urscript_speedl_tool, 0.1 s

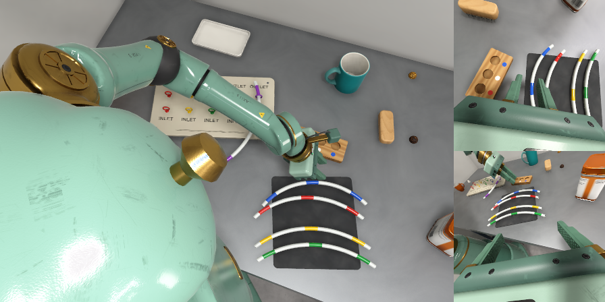R 280 835 -36, -11 55 83, 99 9 7, 110. L 197 898 323, 54 84 -8, -15 1 -99, 30. Base. Camera 1823, -4 92 38, 100 4 0

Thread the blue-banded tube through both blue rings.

speedl(in_tool([0.000, 0.000, 0.000, 0.00, 0.00, 0.00]), a=5) # right
rq_move(0) # right
speedl(in_tool([0.034, 0.035, 0.038, 0.00, 0.00, 0.00]), a=5) # left
rq_move(185) # left
set_base([0.000, 0.000, 0.00])
